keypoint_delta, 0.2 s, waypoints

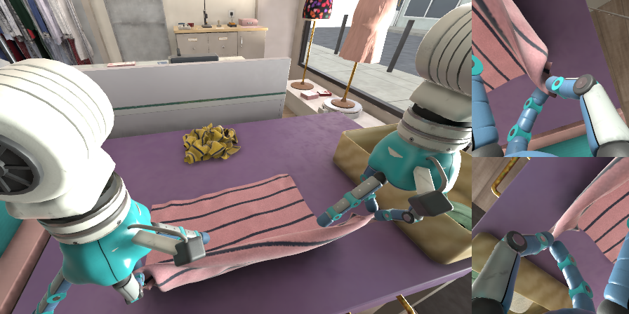R 210 247 190, 0 100 -1, -27 1 96, 0, tips 0 -5 122, 96 0 108, 0 8 122, -96 0 108. L -125 276 112, -1 100 1, 50 1 -86, 0, tips 0 3 120, 92 0 112, 0 -10 122, -96 0 109. Base. Head -15 38. Camera 1197, 0 62 79, 100 0 0

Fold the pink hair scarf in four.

R499505506t500507496i500500500m500490495r500500500 L499504504t500495497i501500498m500510495r499500499 B500500500
